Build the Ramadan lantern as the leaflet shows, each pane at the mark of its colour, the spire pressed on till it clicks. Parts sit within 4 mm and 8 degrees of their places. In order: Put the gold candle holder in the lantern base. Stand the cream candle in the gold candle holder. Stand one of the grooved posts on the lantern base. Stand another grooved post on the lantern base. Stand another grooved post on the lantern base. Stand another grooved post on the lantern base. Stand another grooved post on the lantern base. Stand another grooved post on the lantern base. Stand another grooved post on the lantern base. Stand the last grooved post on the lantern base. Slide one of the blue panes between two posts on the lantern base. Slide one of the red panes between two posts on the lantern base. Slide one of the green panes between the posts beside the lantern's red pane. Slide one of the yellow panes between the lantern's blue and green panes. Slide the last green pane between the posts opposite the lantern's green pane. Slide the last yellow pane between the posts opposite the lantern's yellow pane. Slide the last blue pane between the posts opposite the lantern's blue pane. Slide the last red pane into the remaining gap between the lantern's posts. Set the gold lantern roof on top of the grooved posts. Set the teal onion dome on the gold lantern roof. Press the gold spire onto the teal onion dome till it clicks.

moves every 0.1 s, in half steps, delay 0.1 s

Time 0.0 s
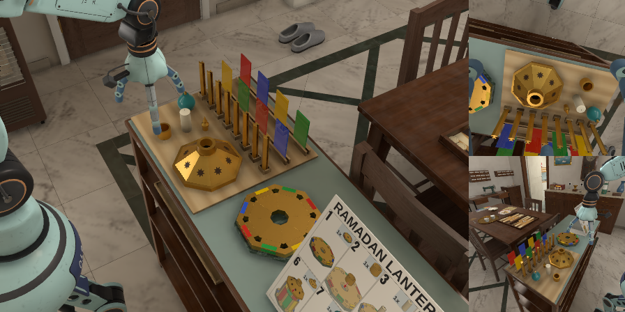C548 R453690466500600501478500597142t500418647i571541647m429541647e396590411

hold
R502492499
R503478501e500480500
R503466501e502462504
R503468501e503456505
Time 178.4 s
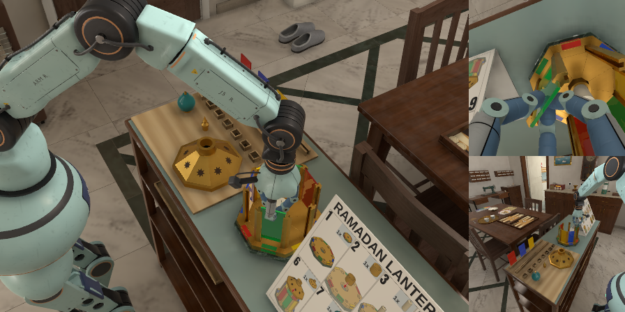C548 R520724415498600497532504595001t500489647i506504645m495504646e449616433

R500510500
hold
hold
Rt500510495i490493494m510493493
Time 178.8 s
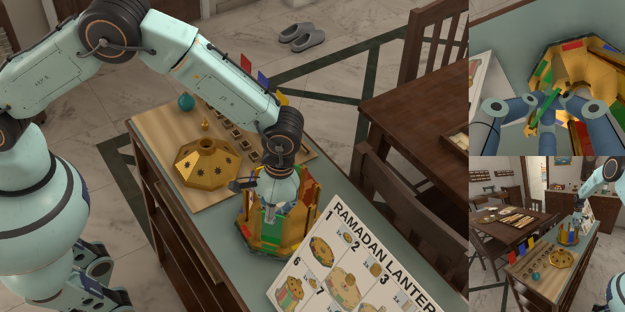C548 R520727415498600497532504595002t500489647i506505645m494505646e450617433

Rt500504498i496498498m504497498
Rt500499500i501500500m499501500
R500500500501500502500t500497500i503501500m497502500
Rt500495500i504502500m496502500
Rt500495499i505502500m494503500
Ri505502501m494502501
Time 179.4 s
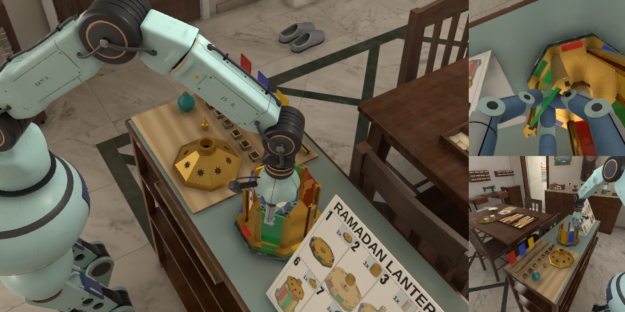C548 R520727415498600497532504595009t500485647i509506645m491506646e450617433

Rt500499500i504502501
Ri503501501m497501500
hold
hold
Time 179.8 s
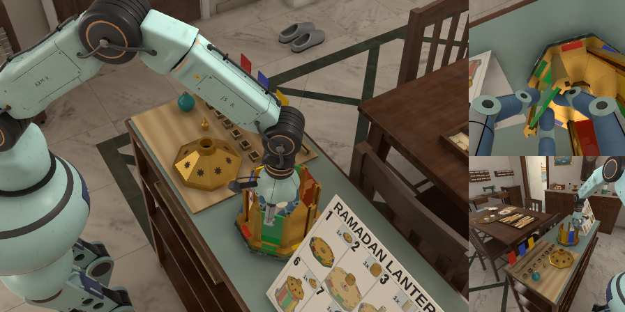C548 R520727415498600497532504595017t500483647i514508646m486508646e450617433

R500482500
R501462502t500494500i506503500m495503500
R502452517500502500500m494503500
R504454538500504500500i505503500
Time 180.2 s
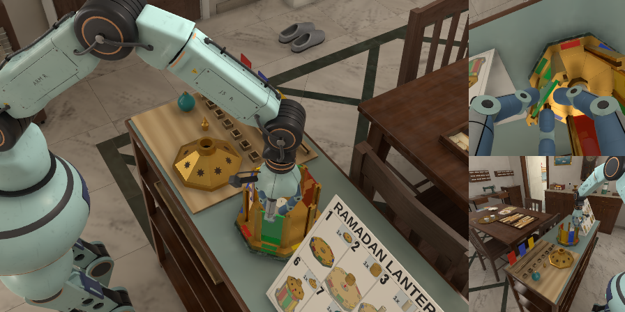C548 R520721415498600497532504595022t500481647i516509646m484509646e449615433

R510464573500508500500
R514476605500516500500
R516486622501522497500
R517490628501528497500
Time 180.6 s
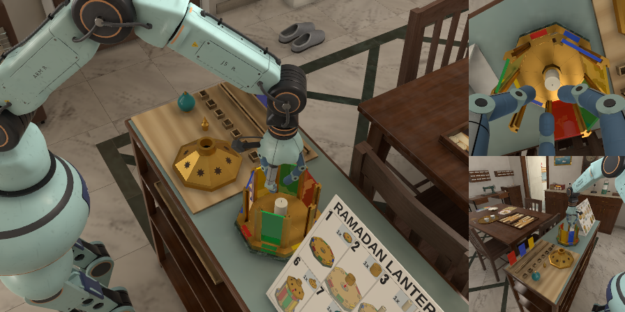C548 R523714434498600497541504591030t500477647i519511646m480511646e447612441

R516494631502530499500
R516498631502530499500
R518500630502530499500
R519502632504530498500
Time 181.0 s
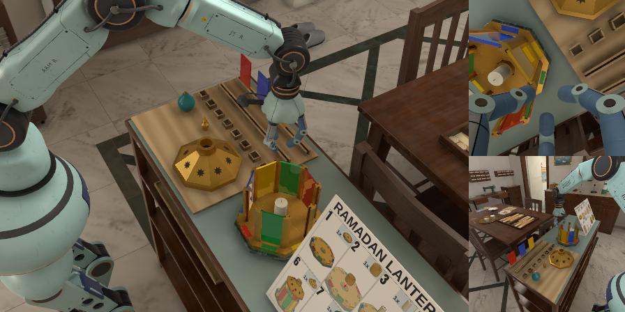C548 R526713462499600498560503580030t500477647i520511646m480511646e448614453

R516504631504530498500
R516506631501532497500
R516510631501532497500
R517512628504530498500
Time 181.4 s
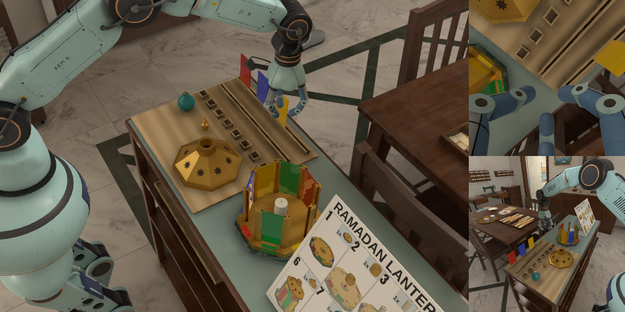C548 R530714495500600498579501561030t500477647i520511646m480511646e452624469

R515514615504522498500
R512518601502516499500
R510522573502508499500
R507524550502504499500
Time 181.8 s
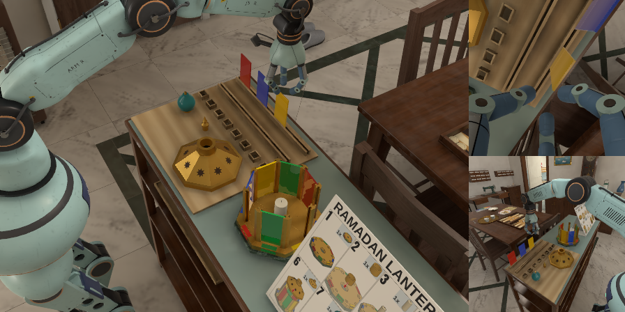C548 R533717515500600499586501551030t500477647i520511646m480511646e455635478

R504524525
R502524508
R501520502
R500514500
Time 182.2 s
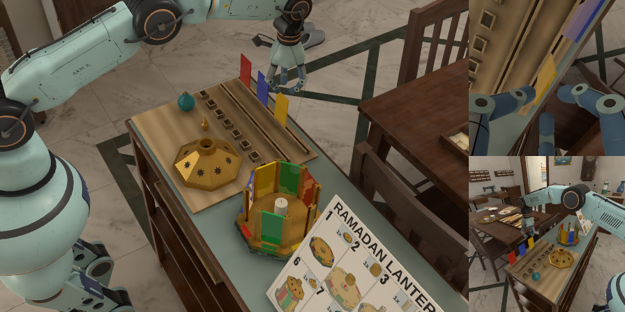C548 R533722520500600500587500550030t500477647i520511646m480511646e457642482

R500508500
hold
hold
hold
R500518500
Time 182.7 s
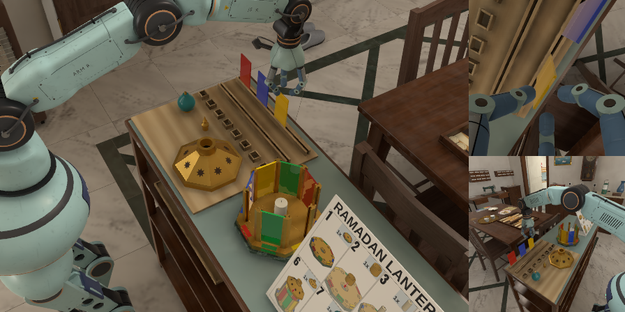C548 R533724520500600500587500550030t500477647i520511646m480511646e457643482

R502536499t500505500i496498500m504498500
R502538499
R500524500
R498512501t500503499i496498499m503498499
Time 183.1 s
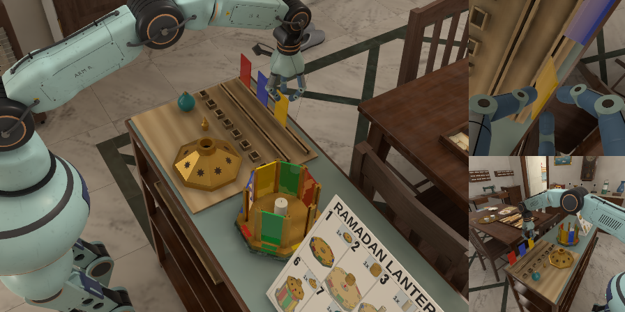C548 R534730520500600500587500550023t500481647i517510647m483510646e458646483

R500504500t500506497i492495496m508495496
Rt500499500i500500501m501500500
Rt500503501i498499501m502499501
Ri499500502m500500502
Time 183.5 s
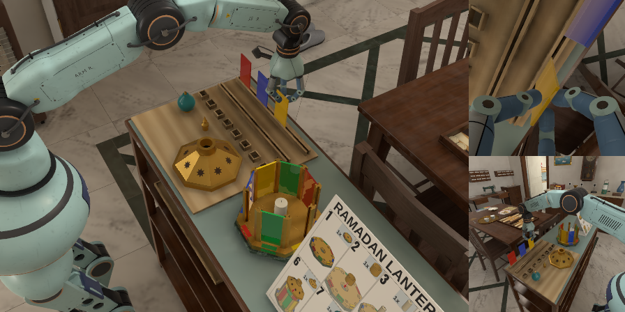C548 R533731520500600500587500550012t500485645i512507645m488507644e458646483

Ri496498500m502499501
Rt500505500i496497500m504498500
Rt500505500i496497500m504498500
Rt500505500i496497500m504498500
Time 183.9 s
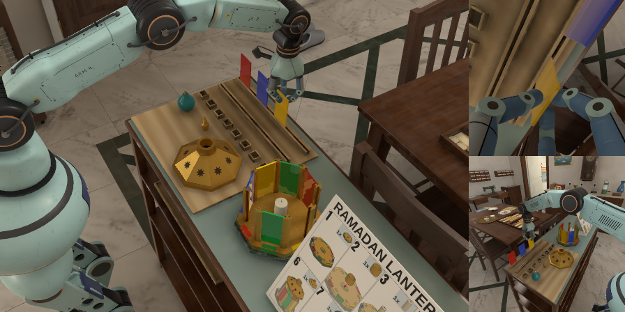C548 R533731520500600500587500550010t500487647i510506647m488507647e458646483

Rt500500499i500500499m504497500
Rm505497500
Ri501500499m505496499
Rt500502499i499499499m501498499
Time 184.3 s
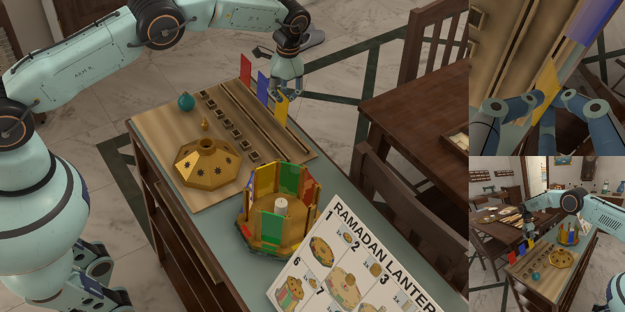C548 R533731520500600500587500550007t500488647i509506647m492506647e458646483

Rt500507497i493495497m506496496
Rt500512495i487492493m511493492
Rt500515493i484491490m515490489
Ri487491491
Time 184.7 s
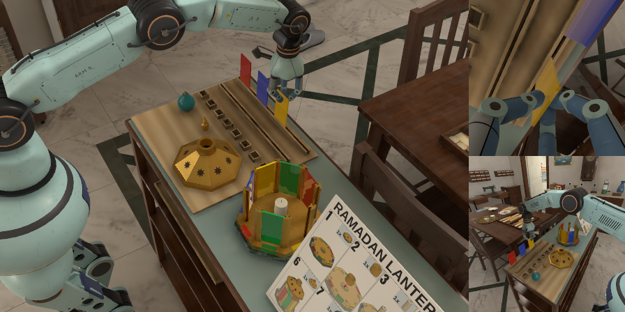C548 R533731520500600500587500550002t500489646i507505645m494505646e458646483

Rt500513493
Rm514489490
hold
R500498500
R500484500
R500466500
R499446494500502500500
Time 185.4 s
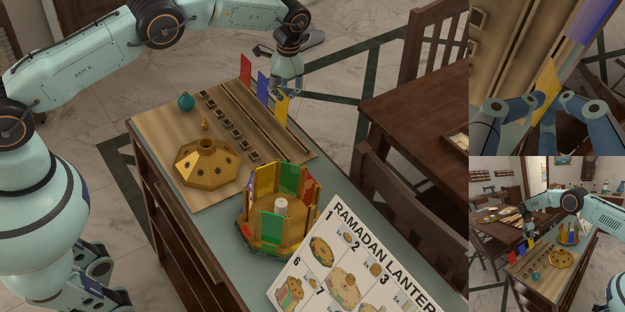C548 R533728520500600500587500550001t500490646i506505645m494505646e458644482

R500432482500506500500
R502424454500518500500
R500420424500532500500i488490491m513489490
R500428402500546500500i487491491m514490490
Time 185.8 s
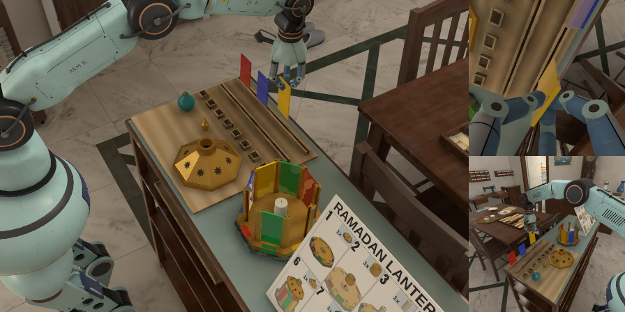C548 R534712510500600500593499538001t500490646i506505645m494505646e455633477

R501438390500556500500
R501450386499560503500
R502456383499560503500
R501464381498560501500
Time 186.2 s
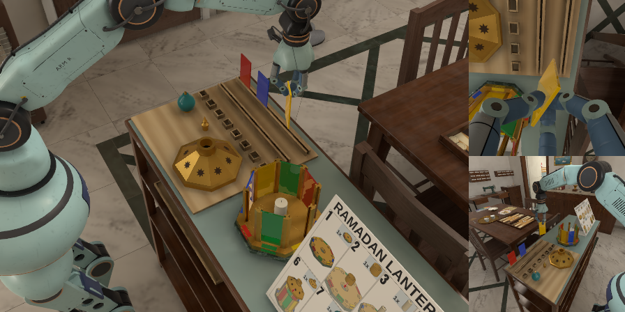C548 R534701489500600501600500500001t500490646i506505645m494505646e452623467

R501468381498560501500
R501472381498560501500
R503474380500560500500
R502478378500560500500
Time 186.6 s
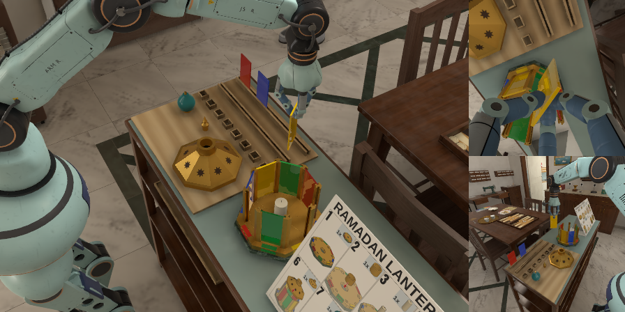C548 R534695463500600501590500456001t500490646i506505645m494505646e450616455

R500482375498562501500
R501486377497560499500
R501490381499556498500
R500494397500542500500
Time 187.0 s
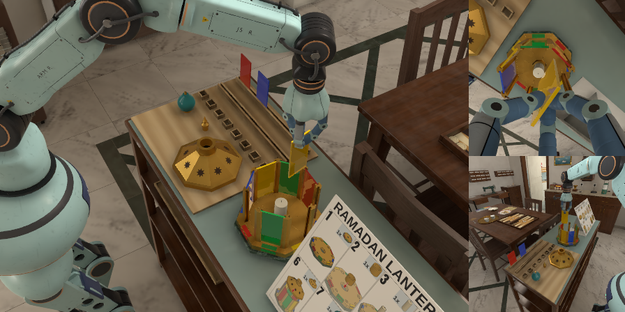C548 R535691433501600501557500418001t500490646i506505645m494505646e449614440

R500500411498528501500
R503504434498516501500
R501508453500508500500
R500512469
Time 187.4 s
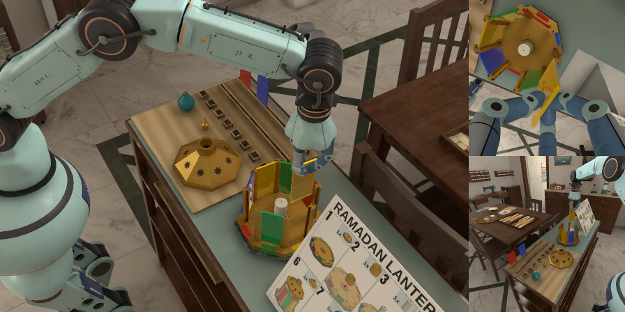C548 R535691417500600501544501410001t500490646i506505645m494505646e450617433

R500514482
R500512491497500499500
R499512498
hold
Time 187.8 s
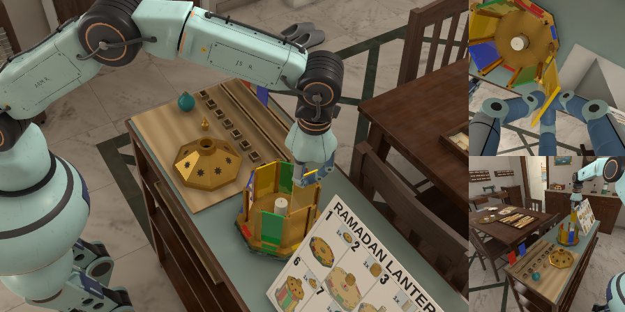C548 R535694414501600500544500410001t500490646i506505645m494505646e450617432

hold
hold
R500502500503500501500
R502508499505500502500
R502510499
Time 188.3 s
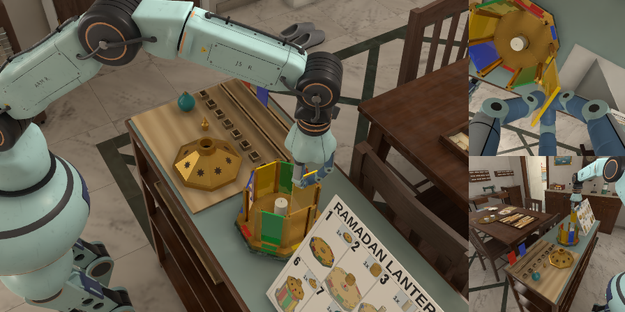C548 R535695414501600501544500410001t500490646i506505645m494505646e451617432

R502510499
R500508500
R498508501
R500510500
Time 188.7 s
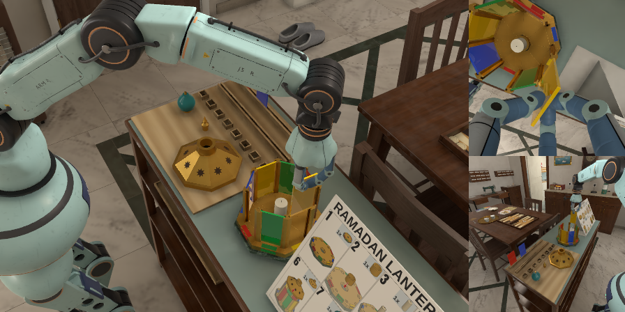C548 R535697414500600502544502410001t500490646i506505645m494505646e451619431

R500510500
R500508500
hold
hold
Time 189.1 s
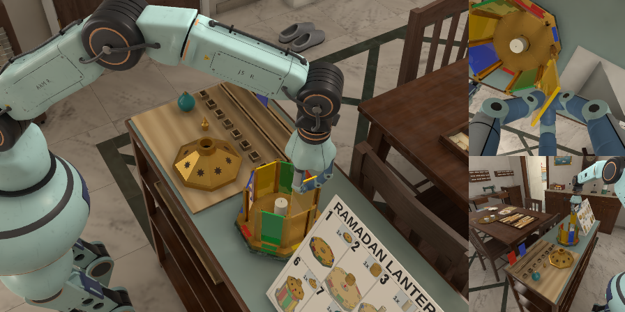C548 R535699414500600502544502410001t500490646i506505645m494505646e452619431

hold
R500516500
R500536500
R501556502
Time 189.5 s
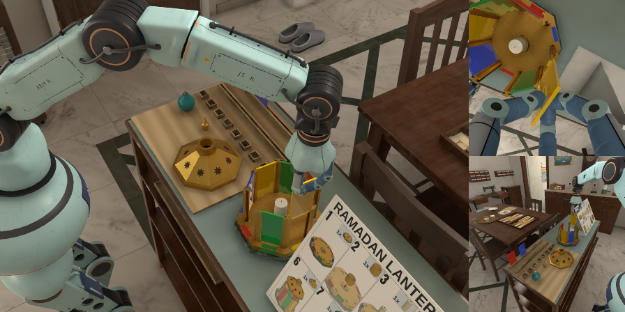C548 R535701414500600502544502410001t500490646i506505645m494505646e452619431

R501568502
R498574501
R500570500
R500560500
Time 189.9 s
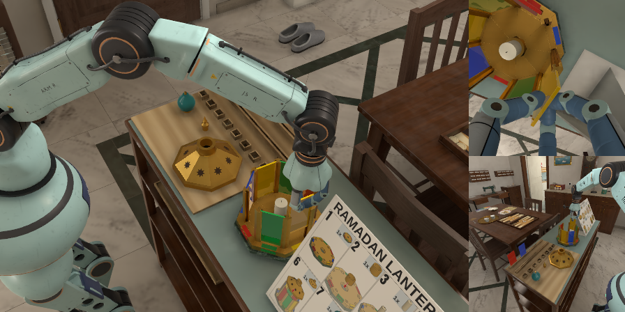C548 R535716414500600502544502410001t500490646i506505645m494505646e455623431

R500546500
R498530501
R498520501
hold
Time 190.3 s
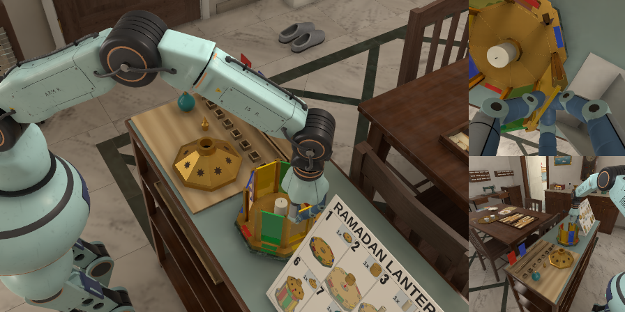C548 R535725415500600502544502410001t500490646i506505645m494505646e457627431

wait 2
R500500500t500506497i493495496m508495495
Rt500499500i499500500m501500500
Rt500498500i502501500m498501500
Rt500496500i504502500m496502500
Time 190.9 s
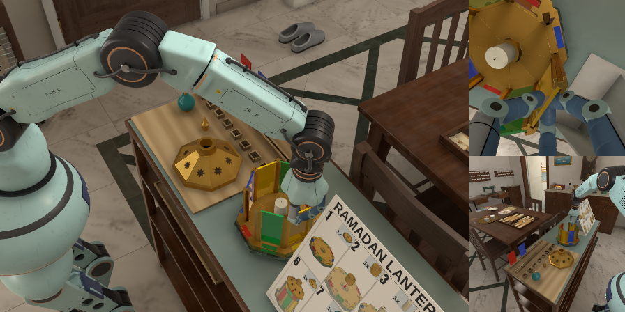C548 R535726415500600502544502410003t500488647i507505646m494505646e458628431

Rt500495500i505502500m494503500
Ri505502501m493503500
Rt500498500i504502501
Ri503501501m497501500
